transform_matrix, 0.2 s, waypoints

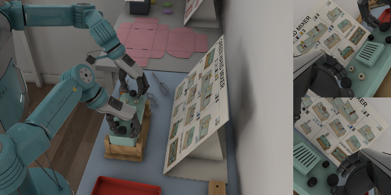R 541 -182 119, 0 1 -100, 98 -17 0, 31, tips 16 24 124, 24 70 125, 7 70 125. L 565 5 119, 0 0 -100, -90 44 0, 32, tips 15 -23 125, 23 -70 126, 6 -70 125. Base. Camera 603 -784 768, 1 76 -65, 100 -2 -1
right matrix: 0.173 0.985 0.000 0.541 0.985 -0.173 0.008 -0.182 0.008 -0.001 -1.000 0.119; gripper: 0.031; thumb: 0.016 0.024 0.124; index: 0.024 0.070 0.125; middle: 0.007 0.070 0.125
left matrix: -0.438 -0.899 -0.001 0.565 -0.899 0.438 0.003 0.005 -0.002 0.002 -1.000 0.119; gripper: 0.032; thumb: 0.015 -0.023 0.125; index: 0.023 -0.070 0.126; middle: 0.006 -0.070 0.125
base: 0.000 0.000 0.000

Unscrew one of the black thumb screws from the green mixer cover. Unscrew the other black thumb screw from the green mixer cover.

right matrix: 0.381 0.924 -0.002 0.536 0.924 -0.381 0.006 -0.169 0.005 -0.004 -1.000 0.117; gripper: 0.033; thumb: 0.014 0.022 0.124
left matrix: -0.668 -0.744 -0.005 0.567 -0.744 0.668 0.002 0.005 0.002 0.005 -1.000 0.118; middle: 0.006 -0.071 0.126
